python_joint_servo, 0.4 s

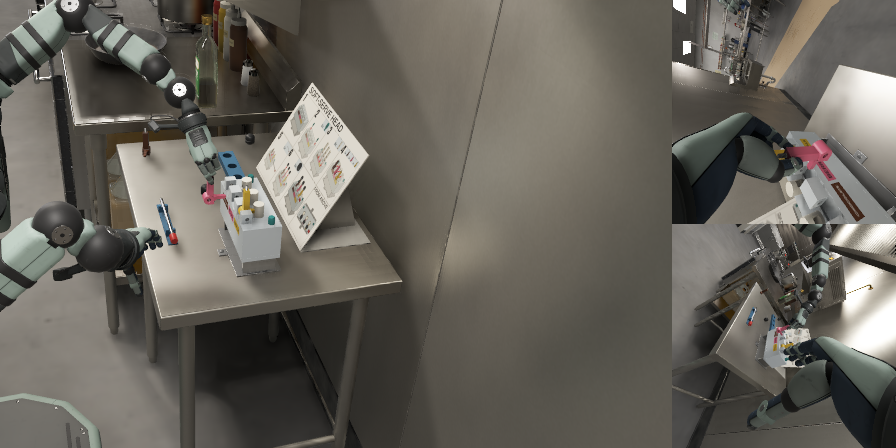R joints 126 102 95 111 84 -43 -137, 345 -383 1132, 33 16 -93, 31 91 27, 81, tips 13 -10 103, 18 89 104, 3 90 105, -11 90 102. L joints 129 17 45 92 11 -23 -93, 552 -3 1067, 34 0 -94, 1 100 0, 5, tips 13 -26 104, 14 -49 105, 6 -37 53, -8 -36 47. Torso joints 764. Base. Camera 212 -1439 1954, 35 75 -56, 93 -36 10
right.servo_j([2.194, 1.776, 1.661, 1.933, 1.474, -0.757, -2.395])
right.gripper.move(0.081)
right.move_thumb(0.013, -0.010, 0.103)
right.move_index(0.018, 0.089, 0.104)
right.move_middle(0.003, 0.090, 0.105)
right.move_ring(-0.011, 0.090, 0.102)
left.servo_j([2.252, 0.295, 0.780, 1.611, 0.189, -0.403, -1.622])
left.gripper.move(0.005)
left.move_thumb(0.013, -0.026, 0.104)
left.move_index(0.014, -0.049, 0.105)
left.move_middle(0.006, -0.037, 0.053)
left.move_ring(-0.008, -0.036, 0.047)
torso.move(0.764)
base.move(0.000, 0.000, 0.000)

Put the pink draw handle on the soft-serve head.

left.servo_j([2.241, 0.276, 0.786, 1.576, 0.182, -0.418, -1.622])
left.gripper.move(0.000)
left.move_thumb(0.015, -0.037, 0.101)
left.move_index(0.015, -0.038, 0.101)
left.move_middle(0.006, -0.037, 0.054)
left.move_ring(-0.008, -0.035, 0.047)
